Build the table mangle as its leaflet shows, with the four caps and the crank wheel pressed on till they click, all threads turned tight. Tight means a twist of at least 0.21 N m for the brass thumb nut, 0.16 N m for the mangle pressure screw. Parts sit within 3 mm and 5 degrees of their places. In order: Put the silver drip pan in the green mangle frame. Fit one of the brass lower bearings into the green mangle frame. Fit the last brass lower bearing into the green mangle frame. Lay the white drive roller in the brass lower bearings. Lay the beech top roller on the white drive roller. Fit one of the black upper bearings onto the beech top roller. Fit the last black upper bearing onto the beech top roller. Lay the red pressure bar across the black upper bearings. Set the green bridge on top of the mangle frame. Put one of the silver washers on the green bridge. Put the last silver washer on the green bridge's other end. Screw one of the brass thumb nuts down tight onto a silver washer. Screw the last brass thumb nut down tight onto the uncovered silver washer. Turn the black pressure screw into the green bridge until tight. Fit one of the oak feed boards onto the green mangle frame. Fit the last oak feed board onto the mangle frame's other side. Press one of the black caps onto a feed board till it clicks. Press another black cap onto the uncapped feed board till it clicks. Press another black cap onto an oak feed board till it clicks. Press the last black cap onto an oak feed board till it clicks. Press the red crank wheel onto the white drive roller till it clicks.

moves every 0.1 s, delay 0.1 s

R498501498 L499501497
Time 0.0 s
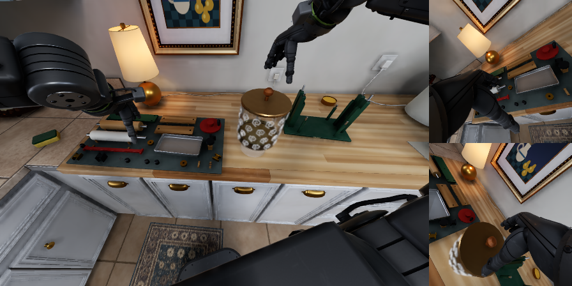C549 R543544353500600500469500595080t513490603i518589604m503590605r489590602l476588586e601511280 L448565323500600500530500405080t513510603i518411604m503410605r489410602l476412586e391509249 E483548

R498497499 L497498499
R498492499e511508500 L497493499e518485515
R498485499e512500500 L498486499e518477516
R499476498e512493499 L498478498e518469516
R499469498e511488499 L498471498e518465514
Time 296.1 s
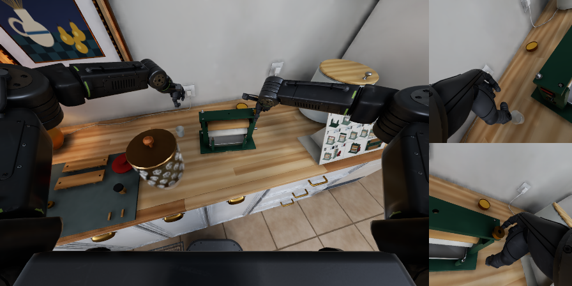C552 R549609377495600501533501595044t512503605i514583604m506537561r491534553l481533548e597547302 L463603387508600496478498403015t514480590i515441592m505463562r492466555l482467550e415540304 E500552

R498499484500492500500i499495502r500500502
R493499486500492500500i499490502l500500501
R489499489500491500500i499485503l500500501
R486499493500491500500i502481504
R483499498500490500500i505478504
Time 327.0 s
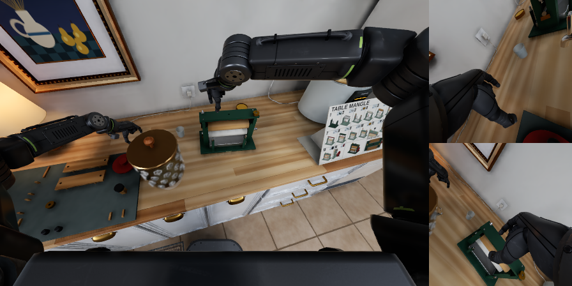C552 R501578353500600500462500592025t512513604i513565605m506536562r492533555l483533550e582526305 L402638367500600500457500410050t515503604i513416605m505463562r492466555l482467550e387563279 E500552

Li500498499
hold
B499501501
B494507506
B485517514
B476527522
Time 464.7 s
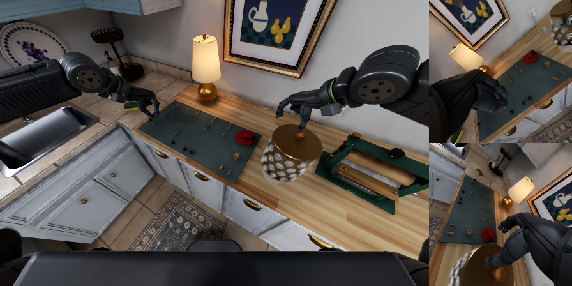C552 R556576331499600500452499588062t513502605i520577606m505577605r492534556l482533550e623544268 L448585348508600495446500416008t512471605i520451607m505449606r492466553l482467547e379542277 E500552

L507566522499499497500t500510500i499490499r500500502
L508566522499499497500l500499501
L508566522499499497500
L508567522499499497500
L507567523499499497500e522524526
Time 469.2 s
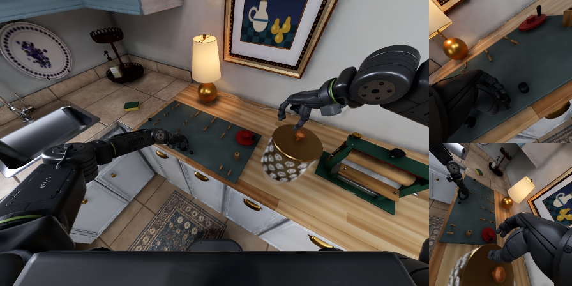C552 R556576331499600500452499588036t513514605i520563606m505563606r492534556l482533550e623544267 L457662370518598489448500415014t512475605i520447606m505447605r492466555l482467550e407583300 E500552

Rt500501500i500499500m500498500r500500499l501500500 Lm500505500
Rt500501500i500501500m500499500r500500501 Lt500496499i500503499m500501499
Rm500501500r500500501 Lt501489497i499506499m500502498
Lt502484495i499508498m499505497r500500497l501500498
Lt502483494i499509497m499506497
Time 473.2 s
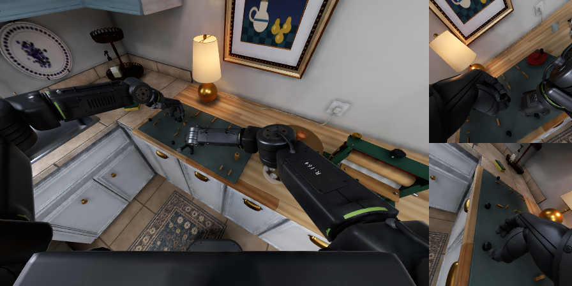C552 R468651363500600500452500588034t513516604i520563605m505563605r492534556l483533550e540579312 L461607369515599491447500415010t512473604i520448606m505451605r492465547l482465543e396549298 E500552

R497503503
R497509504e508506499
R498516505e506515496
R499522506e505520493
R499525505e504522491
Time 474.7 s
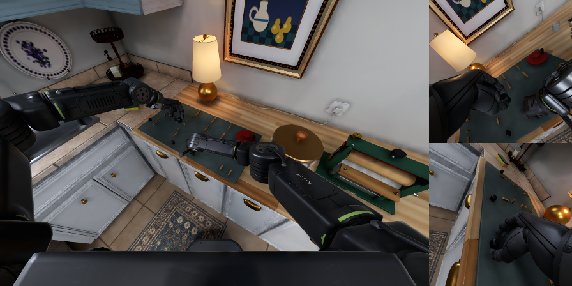C552 R468662364500600500452500588031t513517604i520561605m505561605r492534556l483533550e535590306 L461608368515599491449500414010t512473605i520449606m505451604r491464547l482465543e396549297 E500552

Rt500504500i500495500m500495500 L486515480500485500500
Rt500503500i500495500m500495500 L484517477500483499500
Rt500503500i500495500m500495500 L484518476500482499500
Rt500504500i500494500m500495500 L484518475500482499500t502483494m500504498
Ri500494500m500495500 L485519475500482499500
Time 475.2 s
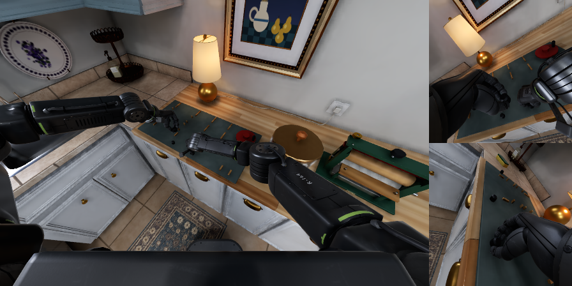C552 R468662364500600500452500588018t513523604i520553606m505554605r492534556l483533550e535590307 L456614359517599496469501405010t512473605i520449606m505451604r491464547l482465543e389549291 E500552

Rt499504500i500494500m500495500 L484519475500482499500
Rt500499500i500499499m500495500 L484519476500482499500
Rm500495500 L484518476500481499500e488509484
Rt501506499i499495499m500499499r500500499 L484518475500481499500
Rt501514497i499492499m500498498r500500498l500500498 L484519475500481499500
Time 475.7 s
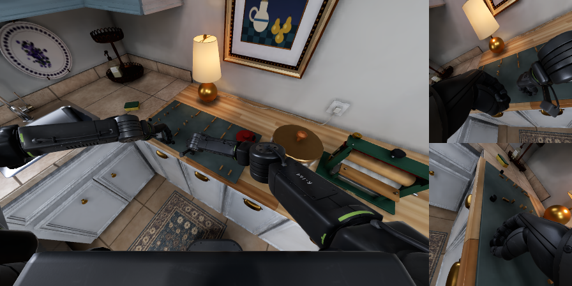C552 R468662364500600500452500588014t513522605i520550605m505548606r492534556l483533550e535590307 L450621348518598501496502400010t512473604i520449606m505451605r491464547l482465543e383554283 E500552

Rt501516496i499492498m500497498r500500497 L484519475500482499500
Rt501514496m500496498l500500498 L484519475500482500500
Ri498491497m499494498r500500498l500500498 L484518476500482500500
Rr500500498 L486517477500483500500
Rt503512497r500500498l501500498 L487516479500485499500
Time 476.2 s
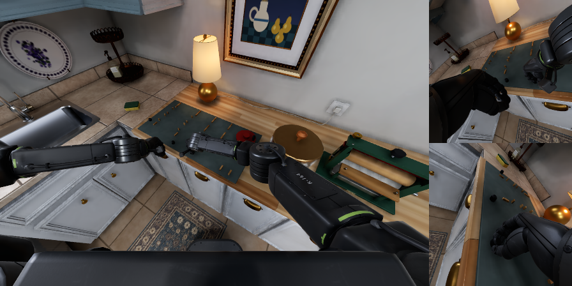C552 R468662364500600500452500588011t511526604i521549606m505548605r492534553l482533547e536590307 L444628337518598507522503403010t511473604i520449606m505451605r491464547l482465543e379559276 E500552

L490514483500488499500
R498502503r500500498l500500498e512503501 L492511488500491500500
R498498503e514503501 L494507494500494500500
R499492503e518502503
R503482504m500497498r500501498l500501498
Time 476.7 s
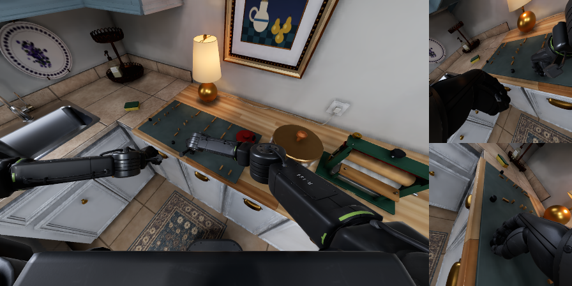C552 R468661364500600500452500588010t512525605i521549606m505547605r492533550l482533545e536591307 L440632331518598510537503407010t511473604i520449606m505451605r491464547l482465543e378562273 E500552

R508473504500499500500 L499502501
R523468507499497500500
R539468509499495499500t503514496i497489496m500496498r500501499l500501499
R551468511499494499500t503516495m500495498
R555468511499493500500t503518494i497488495m500494497e570478505
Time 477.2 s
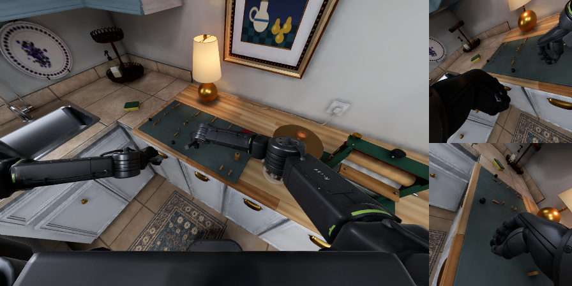C552 R478649366500600500449500586010t512525605i521549606m505548605r492535548l482535543e548587310 L440632331518598510537503407010t511473604i520449606m505451605r491464547l482465543e378562273 E500552

R557469511499493500500r499501499e568476501
R557469511499493500500t503517494m500495498e564475497
R557469512499493500500e562474492
R557468512499493500500
R557468512499494500500
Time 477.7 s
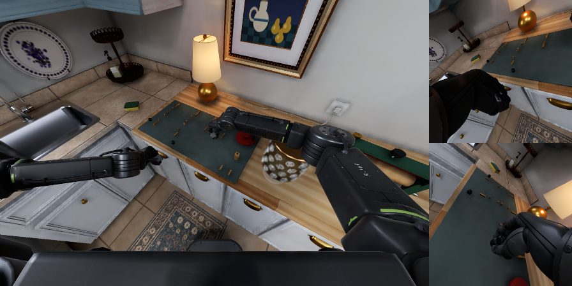C552 R502635370500600500441500581010t512526604i520549606m505548605r491536547l482535543e571578311 L440632331518598510537503407010t511473604i520449606m505451605r491464547l482465543e377562273 E500552

R557468512499494500500 Lt504483495
R557468512499493500500
R557468512500493500500
R557468512500493500500
R557468512500494499500t503516495i497487495
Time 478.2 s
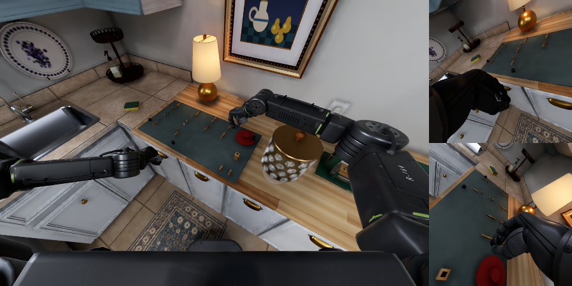C552 R526620375500600500433500575010t512526604i520549606m505548605r491536547l482535543e588570307 L440632331518598510537503407010t512473605i520449606m505451605r491464547l482465543e377562273 E500552

R557468512499494499500
R556468512499494500500e528483482
R556468511499493500500
R556468511500493500500
R555469511500493500500
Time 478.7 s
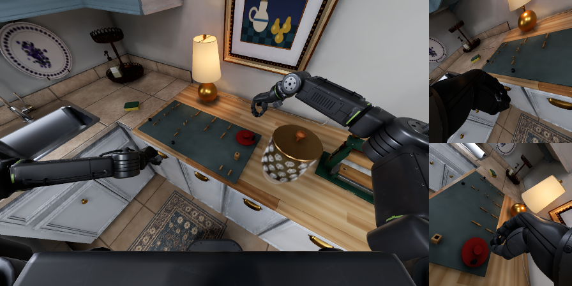C552 R550606379500600500427500568010t512526604i520549606m505547605r491536547l482535543e598563301 L440632331517598510537503407010t512473605i520449606m505451605r491464547l482465543e377562273 E500552

R552471511500494500500
R542476509500495500500e510486494
R531483507
R518490505500498499500
hold
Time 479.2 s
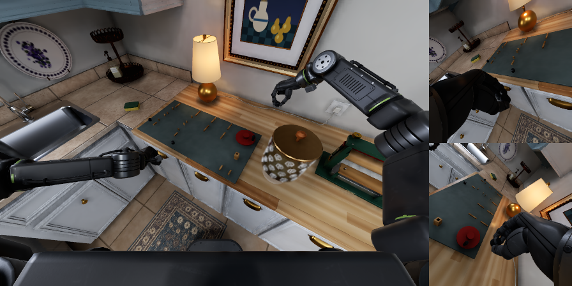C552 R569595382500600500422500562010t512526604i520549606m505547605r491536547l482535543e601558300 L440632331517598510537503407010t512473605i520449606m505451605r491464547l482465543e377562273 E500552

hold
R500501502
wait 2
Ri497486494
hold
R498503504
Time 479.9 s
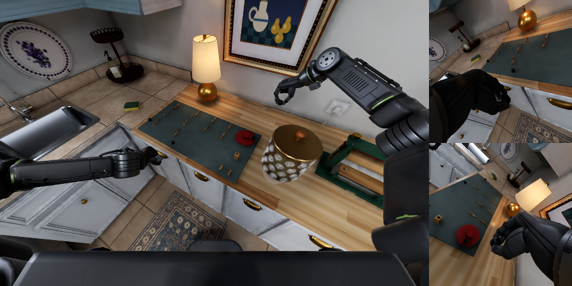C552 R571594383500600500421500562010t512526604i520549606m505547605r491536547l482535543e600557300 L440632331517598510537503407010t512473605i520449606m505451605r491464547l482465543e377562273 E500552

R497504505
R497504506
Rt503512497i499489496m501499500
Lt502483494m501504499
Rt502512497
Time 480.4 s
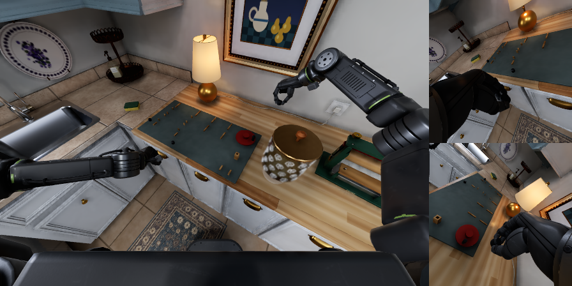C552 R570595384500600500421500562010t512525604i519549606m505547605r491536547l482535543e599558301 L440632331517598510537503407010t512473605i520449606m505451605r491464547l482465543e377562273 E500552

Rm500498499
hold
hold
B498496500
B495490500
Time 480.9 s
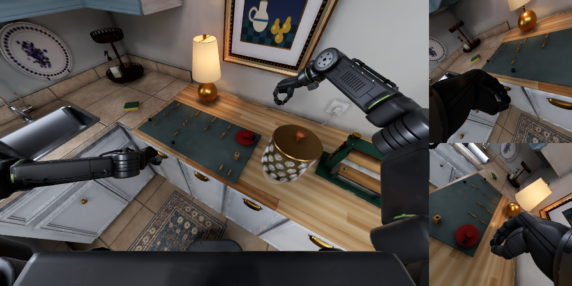C552 R570595384500600500421500562011t512525605i519549606m505548605r491536547l482535543e599558301 L440632331517598510537503407010t511473605i520449606m506450605r491464547l482465543e377562273 E500552

B492483500
Lt505483494 B489476500
B486469500
B483463500
B480458500
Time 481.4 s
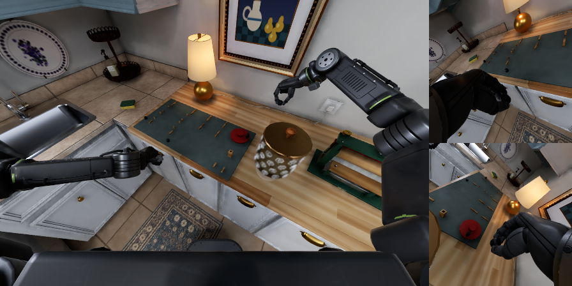C552 R571595383500600500421500562011t512525605i519549606m505548605r491536547l482535543e601558300 L441632330518598510537503407010t512473605i520448606m506451605r491464547l482465543e378562273 E500552

B478453500
B476448500
B474444500
B473442500
B471440500
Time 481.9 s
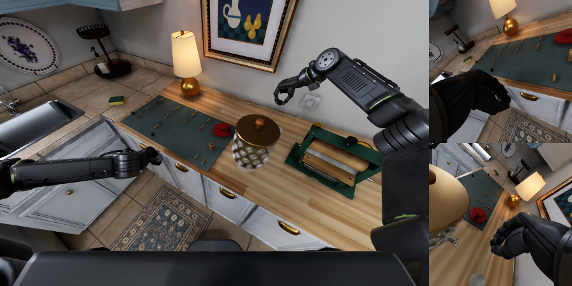C552 R572595383501600500421501562011t512525605i519549606m505548605r491536547l482535543e603557298 L441632329518598510537502407010t512473605i520448606m506451605r491464547l482465543e380561271 E500552

B470437499
B469435499
B469435500
B470437500
B472439500
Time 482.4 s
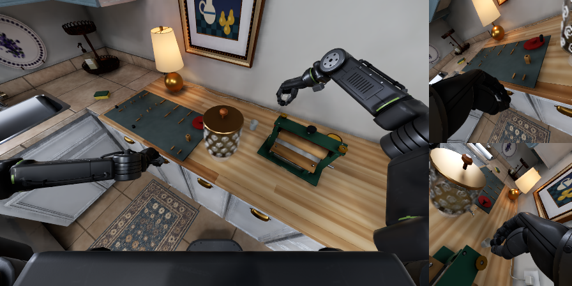C552 R573595381500600500421500562011t512525605i519549606m505548605r491536547l482535543e605557296 L443632328517598510537503407010t512473605i520448606m506451605r491464547l482465543e380561271 E500552

B473441500
B474444500
B475448500
B477452500
Ri499490497 B480457500
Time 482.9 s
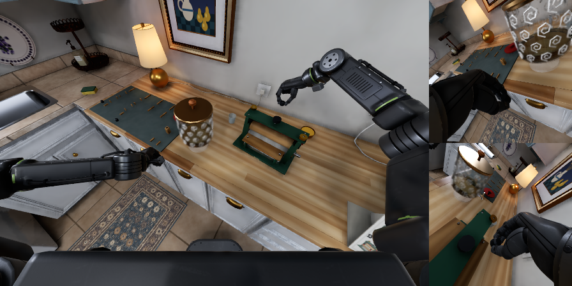C552 R573595381500600500421500562011t512525605i519549606m505548605r491536547l482535543e605557295 L443632328517598510537503407010t512473605i520448606m506451605r491464547l482465543e380561270 E500552

B483463500
B485469500
B488476500
B492483500
B495489500
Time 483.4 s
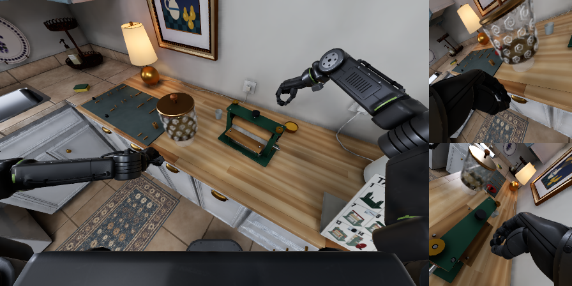C552 R573595381500600500421500562011t512525605i521549606m505548605r491536547l482535543e604557296 L443632328517598510537503407010t512473605i520448606m506451605r491464547l482465543e380561270 E500552

hold
hold
hold
hold
hold
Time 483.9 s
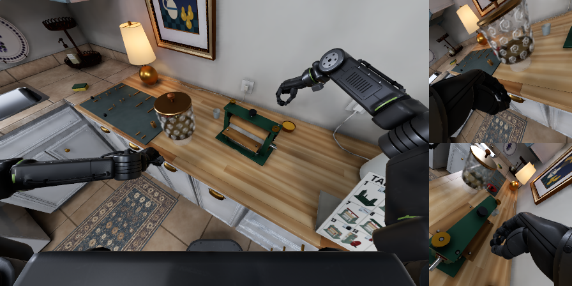C552 R573595381500600500421500562011t512525605i521549606m505548605r491536547l482535543e605557296 L443632328518598510537503407010t512473605i520448606m506451605r491464547l482465543e381561270 E500552

Rt504512497
hold
hold
hold
R499510499
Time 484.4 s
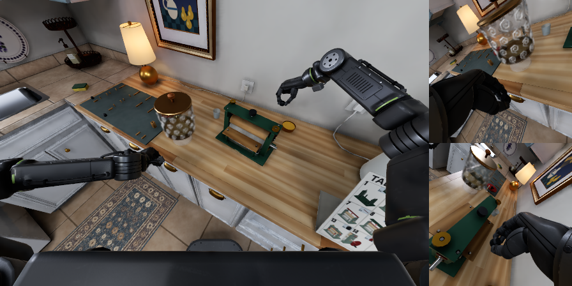C552 R574595381500600500421500562011t513525605i521549606m505548605r491536547l482535543e605557296 L443632328517598510537503407010t512473605i520448606m506451605r491464547l482465543e381561270 E500552

R499522499
R499537500t503513496i497489495
R499547501501499501500
R499553501t503514496
R499555501
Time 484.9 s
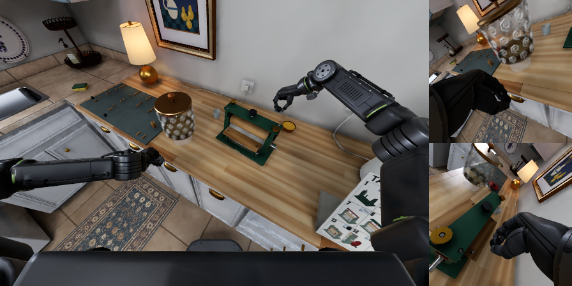C552 R573606382500600500421500561011t513525605i520549606m505548605r491536547l482535543e605562296 L443632328518598510537503407010t512473605i520448606m506451605r491464547l482465543e381561270 E500552

R498553500501500501500t503515495i497487495m499497499
R498548500t503517495e487521505
R498539500
R499529500501500500500t503516495i498486495m500497499
R499517499
